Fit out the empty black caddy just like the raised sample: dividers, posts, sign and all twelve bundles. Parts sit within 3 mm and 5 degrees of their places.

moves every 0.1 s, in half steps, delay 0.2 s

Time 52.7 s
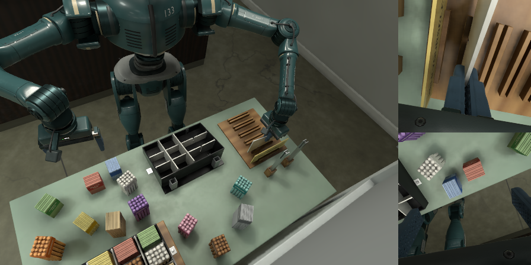C557 R432661332501600500405501469110e370623372 L597720390500600499447501585003e598638461

hold
L496472500500498500500
L490446499500494500500e503478506
L470442497500482500500
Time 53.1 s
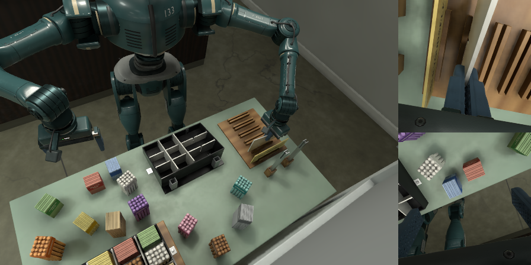C557 R432661332501600500405501469110e370623372 L597718390500600500447500585003e598638461

L448458497502470500500
L438470494502462500500
L434478494500462502500
L432484493500462502500
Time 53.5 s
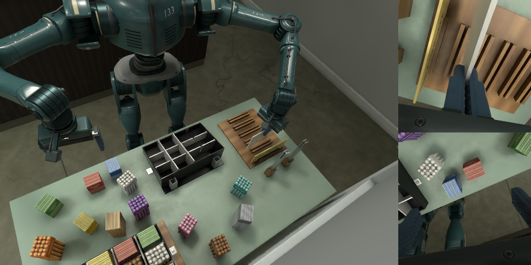C557 R432661332501600500405501469110e370623372 L589708389501600500434501575003e598634462

L434484496500460500500
L436484496500460500500
L434484496500460502500e496492478
L434484496500460502500
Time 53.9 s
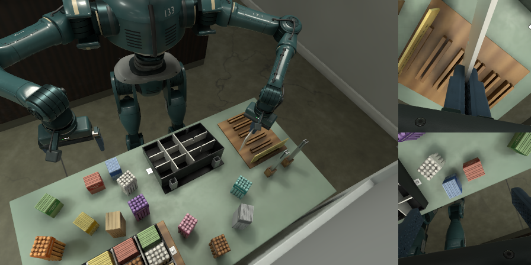C557 R432661332501600500405500469110e370623372 L575704388501600500416501554003e598634459

L434482494500462500500
L436482494500462500500
L436482494500460502500
L436484496500460502500
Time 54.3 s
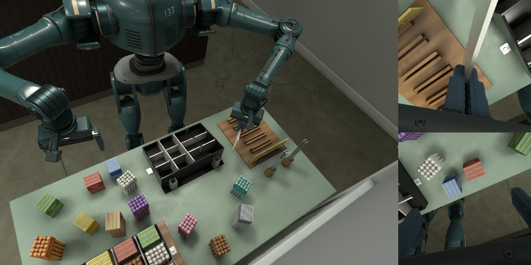C557 R432661332501600500405500469110e370623372 L560700387501600500403501524003e596633451

L434484494500462500500
L436484494500462500500
L436484494500460500500e482490456
L436484496500460502500
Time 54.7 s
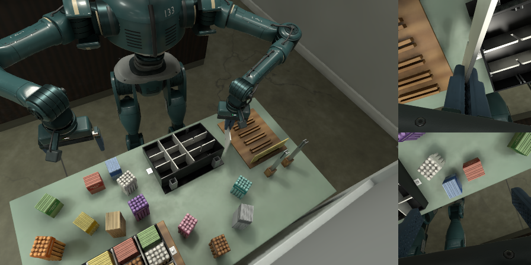C557 R432661332501600499405500469110e370623372 L547697385501600500400501499003e594633445

L434482496500460502500
L434482496500460500500
L438488494500462500500
L442504494500466500500
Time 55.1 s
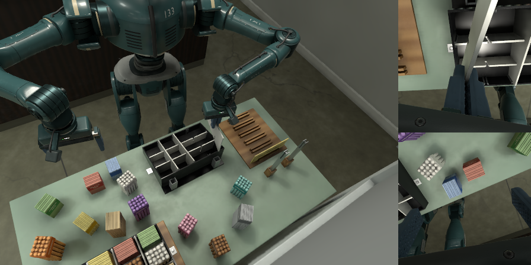C557 R432661332501600500405500469110e370624372 L532693384501600500406500467003e588632433

L450524497500470502500
L470536499500482502500
L490536499
L498524500500498500500
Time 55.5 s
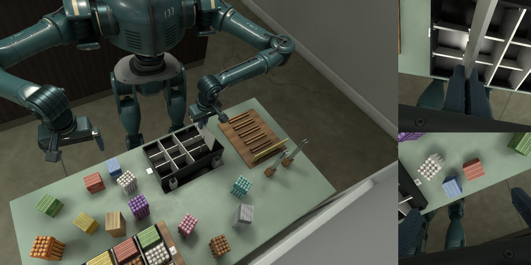C557 R432661332501600500405501469110e370624372 L522696383500600500414500449003e584633427

hold
hold
hold
L502508500
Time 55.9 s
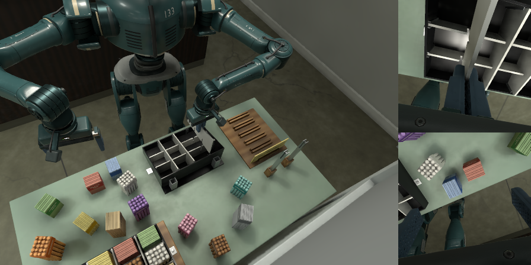C557 R432661332501600500405501469110e370624372 L522700383500600500415500448003e583636426

L502518500
L500524500
L498522500
L500526500
L502530498e496506498
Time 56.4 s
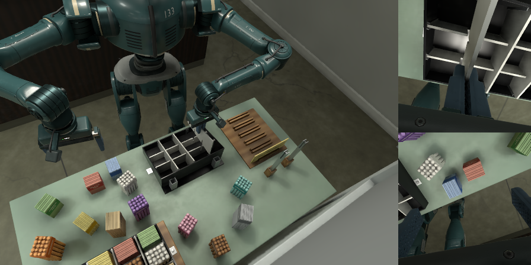C557 R432661332501600500405501469110e370624372 L522704383500600500415500448003e583638426

L502532498
L500532500
L500534500
L500532500
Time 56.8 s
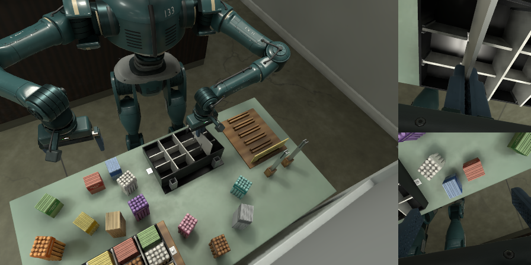C557 R432661332501600499405501469110e370623372 L522709383500600500415500448003e582640425

L500534500
L500536500
L500538500
L500538500
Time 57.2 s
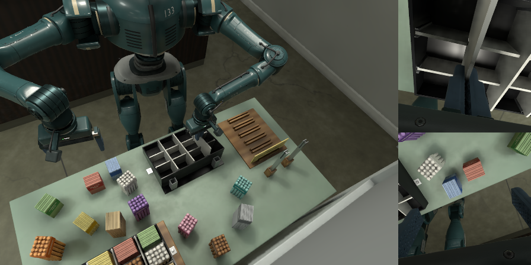C557 R432661332501600500405501469110e370623372 L522716383500600500415500448003e581644425

L500532500
L500524502
L500512500
L500504500
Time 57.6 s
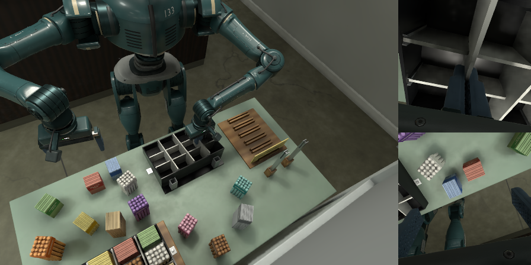C557 R432661332501600500405501469110e370623372 L522724383501600500415500448003e580648425

hold
hold
L500504500500500500515
hold
hold
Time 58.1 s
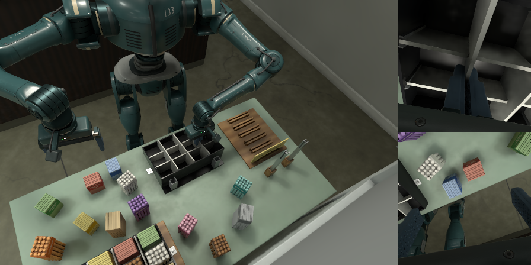C557 R432661332501600499405501469110e370623372 L522725383501600500415500448003e580648425

hold
L500484500
L500458500
L502430500e510460499
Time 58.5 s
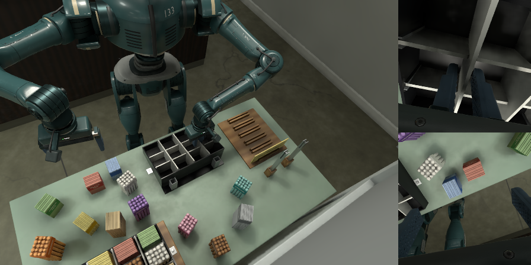C557 R432661332501600500405501469110e370623372 L522725383501600500415501448018e580648425

L504410498
L523410492500500500522
L552428483
L579446474
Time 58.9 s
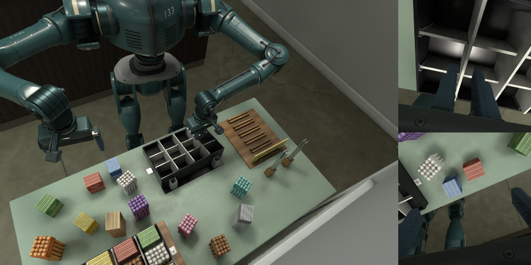C557 R432661332501600500405501469110e370623372 L523710383500600500415500448018e582642425

L596462467
L602472466
L604474466
L606474464e514480523
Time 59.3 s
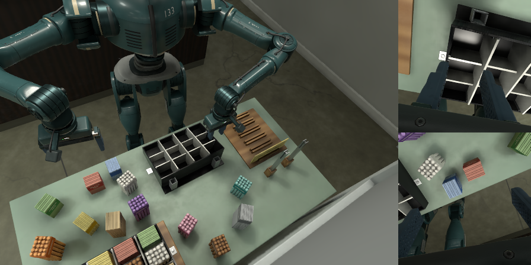C557 R432661332501600500405501469110e370623372 L540699377500600500415500448040e588635433

L606474464
L606474464
L606474466
L606472466
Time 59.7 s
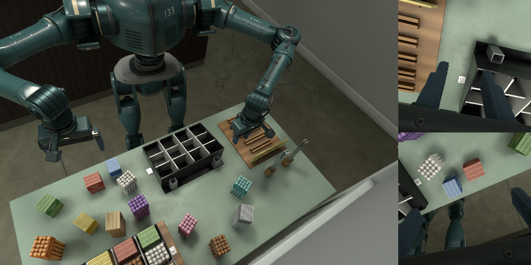C557 R432661332501600499405501469110e370623372 L565693369499600500415499448040e592631439

L606474464500500498500
L602474466
L598474465
L583478472e485488468
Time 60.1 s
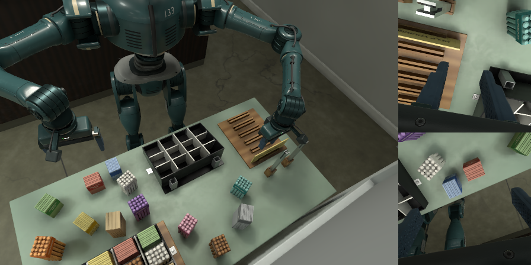C557 R432661332501600499405501469110e370623372 L587687363499600501415499448040e591630437

L558484480e485490472
L535490487e490492483
hold
hold
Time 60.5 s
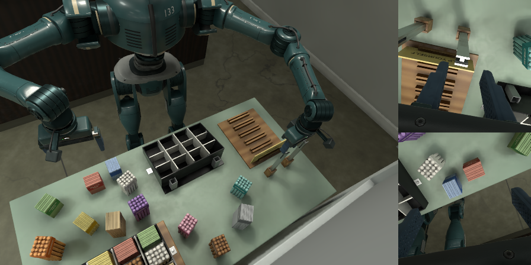C557 R432661332501600499405500469110e370623372 L600684359498600500415499448040e588628433

hold
hold
L500520500
L500540500500498500500
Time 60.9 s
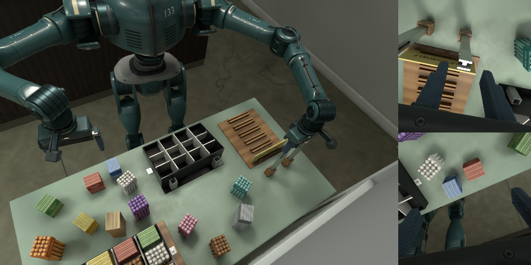C557 R432661332501600499405501469110e370623372 L600684358499600500415499448040e588628432

L500552500
L500550500
L500544500
L500534500
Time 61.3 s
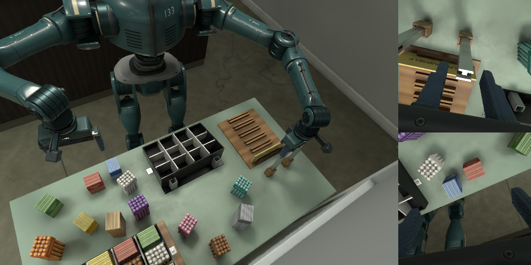C557 R432661332501600500405501469110e370623372 L601692358499600500415499447040e588631432

L500520500
hold
hold
L500500500500500500469
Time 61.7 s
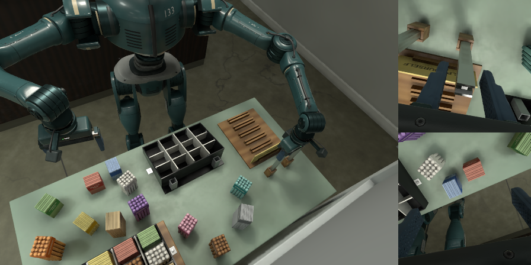C557 R432661332501600500405501469110e370623372 L601698358499600500415499447040e587635431

hold
hold
hold
hold
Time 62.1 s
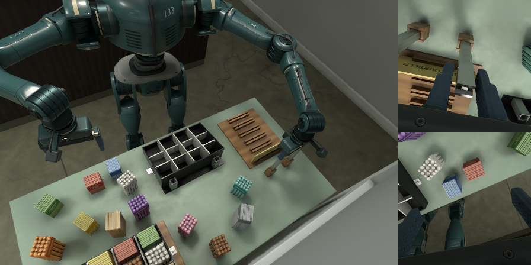C557 R432661332501600500405501469110e370623372 L601698358499600500415499447023e587635431

hold
L500498500
L500488500
L500476500
L500468500
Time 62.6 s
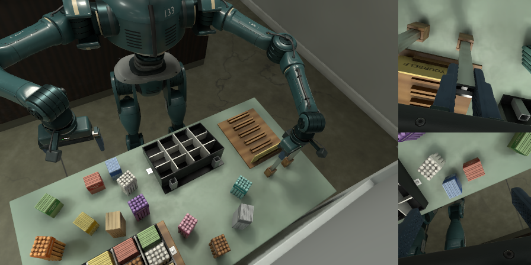C557 R432661332501600500405501469110e370623372 L601697358499600501415499447018e587634431

L500468500
L500478500
hold
hold
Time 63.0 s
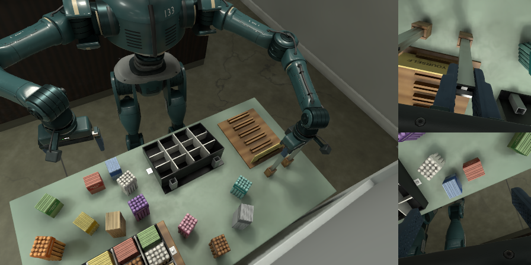C557 R432661332501600500405501469110e370623372 L601692358499600500415499447018e588632432

hold
L498474500
Re500500500 L498446500e500470500
L498418500
L492412499
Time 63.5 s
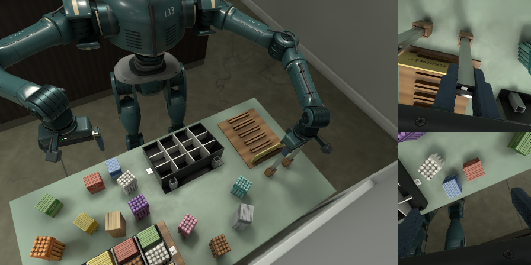C557 R432661332501600500405500469110e370623372 L600688358499600500415499447018e588629432

L463428492
L431452485
L407480483
L397500482e488494483
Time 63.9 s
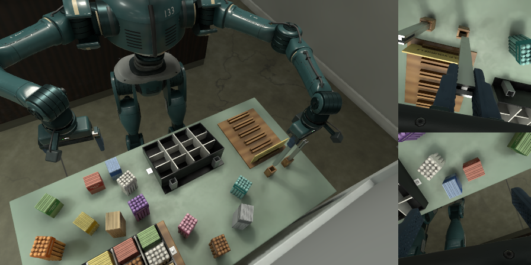C557 R432661332501600500405500469110e370623372 L597673358499600500415499447018e587624432

L393510481
L391508481
L391510481
L394508479
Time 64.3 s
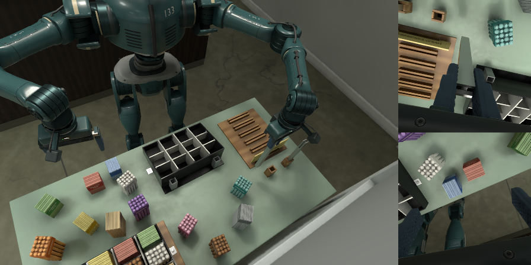C557 R432661332501600499405500469110e370623372 L577672354499600501415500447018e585623428

L395508480e466498462
L395508482e460494458
L393508481e454498455
L393508481e448504453
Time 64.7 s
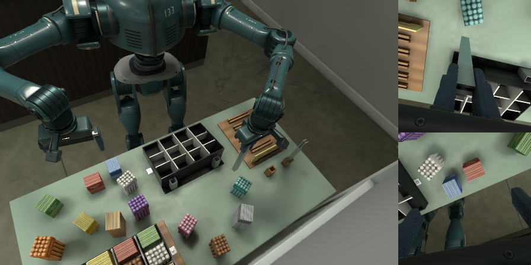C557 R432661332501600500405500469110e370623372 L554674349499600501415500447018e578623420

L394508479e444500456
L394508479
L394508479
L395508482
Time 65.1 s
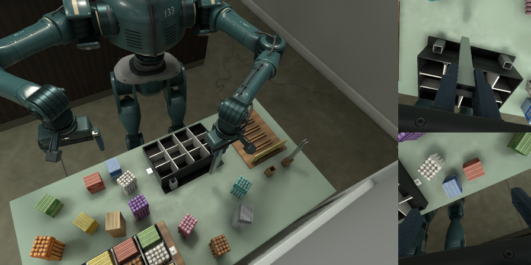C557 R432661332501600500405500469110e370624372 L529676345499600501415500447018e564623408

L399508482
L409506483
L431504487
L455502491e461496486
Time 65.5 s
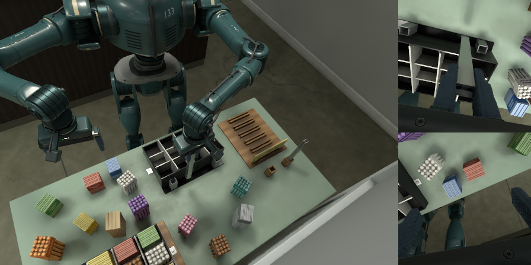C557 R432661332501600499405500469110e370624372 L509677341500600501415500447018e553625402

L478500496
hold
hold
L500500500
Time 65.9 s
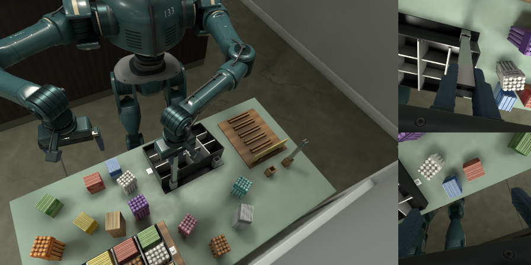C557 R432661332501600499405501469110e370623372 L498678339499600501415500447018e544624398

L500502500
L500510500500502500500
L500520500
L502524500
L502526500
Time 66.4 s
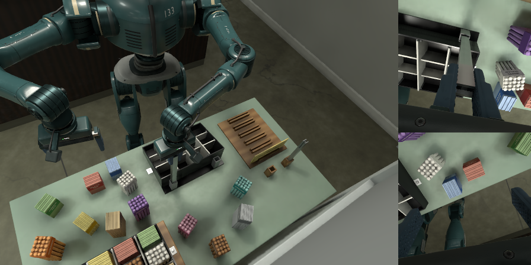C557 R432661332501600500405501469110e370623372 L498680339499600501415500448018e544626398

L500532500
L500542500
L500548500
L500550500
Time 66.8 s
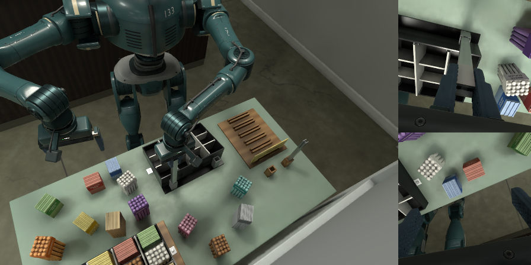C557 R432661332501600500405501469110e370623372 L499685339499600501415500448018e544628398

L500540500
L500528500
L500514500
hold
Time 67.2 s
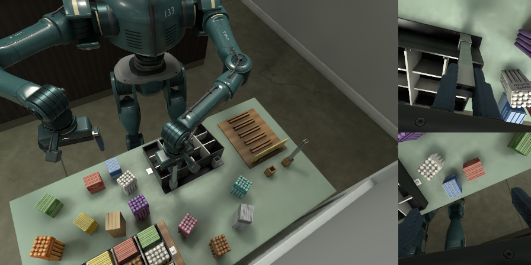C557 R432661332501600500405501469110e370623372 L499695339499600501415500448018e544634398

hold
hold
L500506500500500500514
hold
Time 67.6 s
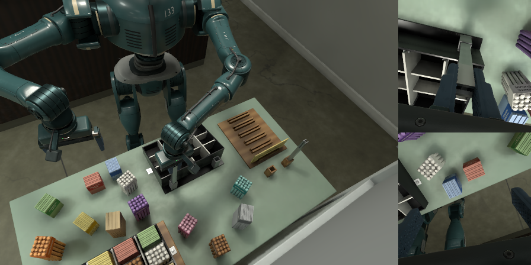C557 R432661332501600499405501469110e370623372 L499696339500600501415500448018e543634398

hold
L500498500
L500484500e502484500
L500458500
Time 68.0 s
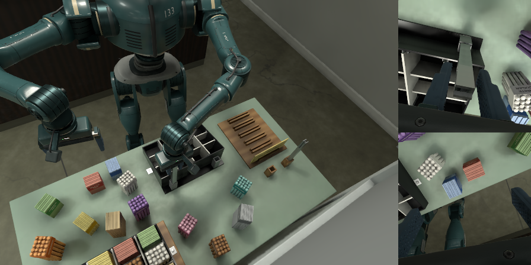C557 R432661332501600500405501469110e370623372 L499697339500600501415500448032e543635398

L502432500
L502414500
L522418504500508500504
L555442513502520500500
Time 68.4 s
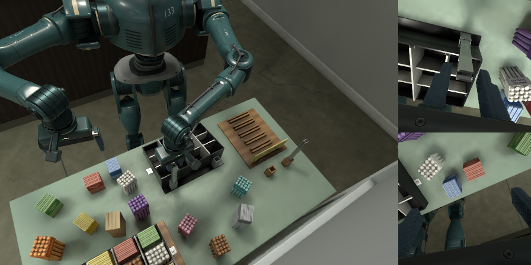C557 R432661332501600500405501469110e370623372 L499687339500600501415500448032e544630398

L586470523502530500500e571480529
L600492526500536500500
L604504528500538500500
L604510528502538500500
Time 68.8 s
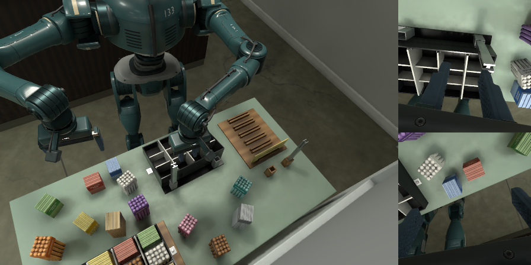C557 R432661332501600500405501469110e370623372 L514676343499600500406500466036e558623404

L606510527502538498500
L606508527500538498500e565502553
L604506526500538500500e559502552
L604506526500538500500e553504551
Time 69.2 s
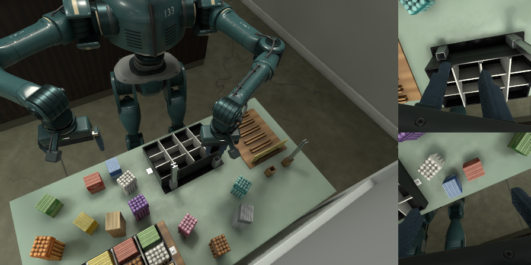C557 R432661332501600500405501469110e370623372 L537678349500600500400500493036e573625414

L604508526502538500500e545504549
L604510526502538500500e541502550
L606508527500540500500
L604506526500538498500
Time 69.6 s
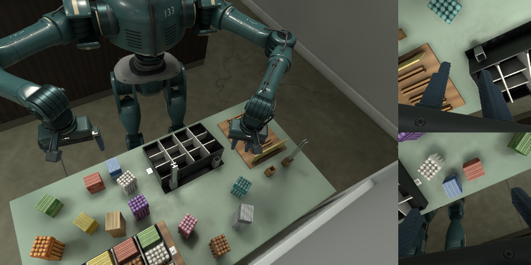C557 R432661332501600500405501469110e370623372 L556679354499600501402499518036e581626423

L606508527500538498500
L604508526500538500500
L606508527500540500500
L604508526500540498500e515498528
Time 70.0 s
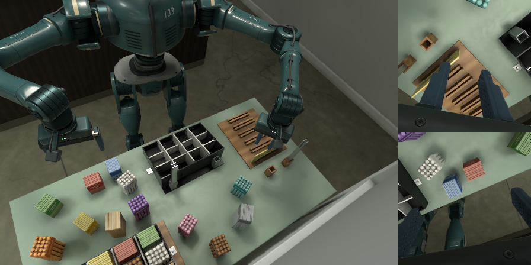C557 R432661332501600500405501469110e370624372 L581681360499600500412499547036e589628435

L604508526500538498500
L606506525500538500500
L604508526500538500500
L598506524500536498500
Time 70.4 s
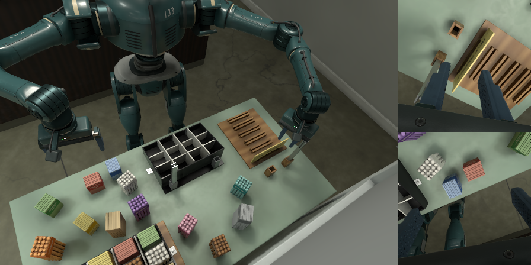C557 R432661332501600499405501469110e370623372 L600682365499600500426499567036e592628439

L580504520500530498500
L557502514500522498500
L533502507500514498500
hold
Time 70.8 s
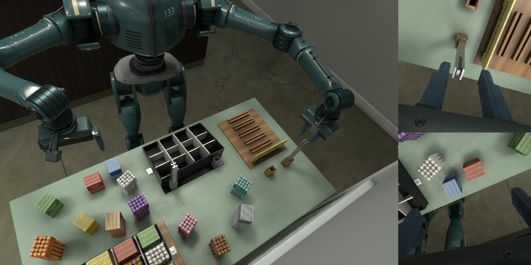C557 R432661332501600499405501469110e370623372 L620684371499600500445499584036e592629440

hold
L500500500
hold
L500510500
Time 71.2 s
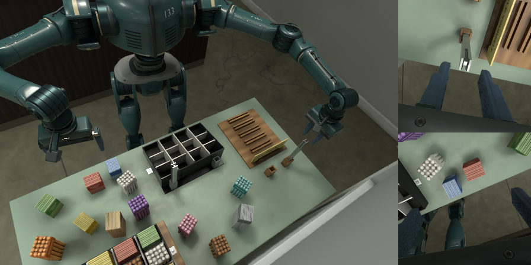C557 R432661332501600500405501469110e370623372 L622684371499600500448499585036e592629440

L500530500
L500546502500500502500
L500552500e499514494
L498548500
L500538500
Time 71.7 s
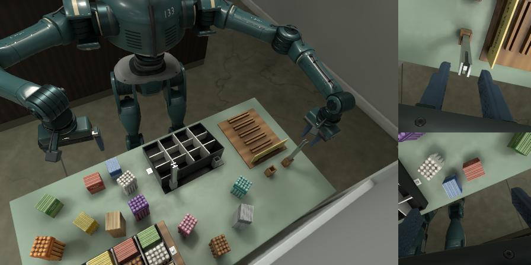C557 R432661332501600500405501469110e370623372 L622689371499600500448499585036e592632440

L500526500
L500512500
hold
hold
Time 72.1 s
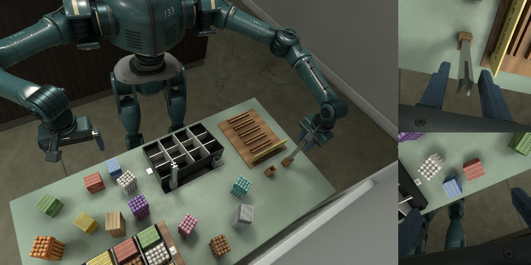C557 R432661332501600500405501469110e370623372 L622698371499600500448499585036e591634439

L500500500500500500472
hold
hold
hold
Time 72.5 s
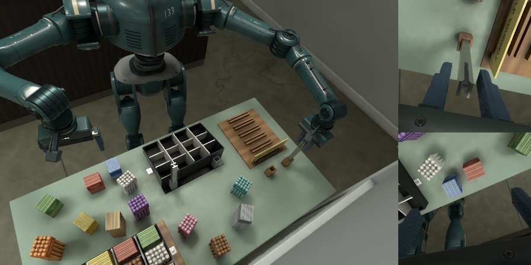C557 R432661332501600500405501469110e370623372 L622698371499600500448499585028e591634439

hold
hold
L500494500
L500482500
L500472500
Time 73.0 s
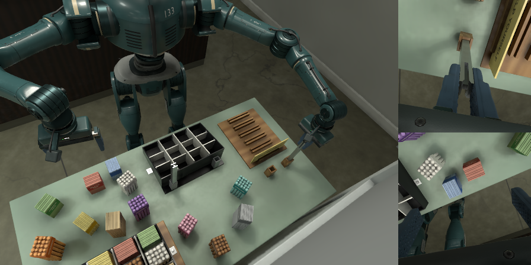C557 R432661332501600500405501469110e370623372 L622698371499600500448499585014e591634439

L500466500
L500472500
L500486500
hold
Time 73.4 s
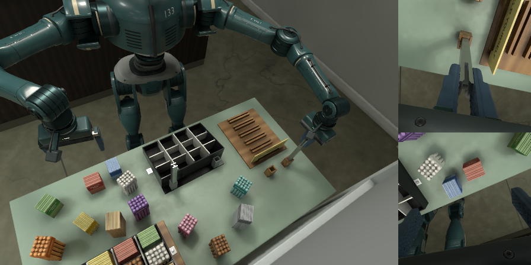C557 R432661332501600500405501469110e370623372 L622692371499600500448499585014e592632439

hold
L500474500
L500444500
L500418500
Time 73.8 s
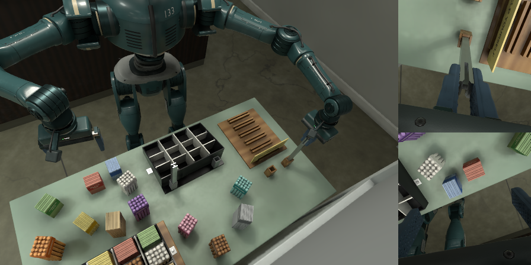C557 R432661332501600500405501469110e370623372 L622692371499600500448499585014e592632439

L492412499
L462430496
L428454493e506476517
L406482493
